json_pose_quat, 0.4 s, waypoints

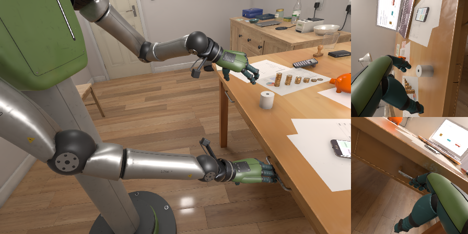R 623 50 16, 28 28 -92, 88 31 36, 96, tips 15 -8 124, 21 102 125, 4 104 126, -12 103 122, -28 101 104. L 571 309 255, 26 52 -81, -94 33 -9, 87, tips 14 5 125, 24 -98 126, 6 -98 126, -10 -40 66, -22 -39 59. Camera 551 -385 570, -30 77 -56, 95 27 -14
{"right": {"position": [0.623, 0.050, 0.016], "rotation": [0.036, 0.554, 0.807, 0.199], "gripper": 0.096, "thumb": [0.015, -0.008, 0.124], "index": [0.021, 0.102, 0.125], "middle": [0.004, 0.104, 0.126], "ring": [-0.012, 0.103, 0.122], "little": [-0.028, 0.101, 0.104]}, "left": {"position": [0.571, 0.309, 0.255], "rotation": [0.273, -0.562, 0.768, 0.141], "gripper": 0.087, "thumb": [0.014, 0.005, 0.125], "index": [0.024, -0.098, 0.126], "middle": [0.006, -0.098, 0.126], "ring": [-0.010, -0.040, 0.066], "little": [-0.022, -0.039, 0.059]}}

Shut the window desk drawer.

{"right": {"position": [0.629, 0.052, 0.017], "gripper": 0.095, "thumb": [0.015, -0.009, 0.125], "index": [0.021, 0.103, 0.125], "middle": [0.004, 0.107, 0.124], "little": [-0.027, 0.102, 0.103]}, "left": {"gripper": 0.088, "thumb": [0.015, 0.005, 0.125], "little": [-0.021, -0.040, 0.059]}}
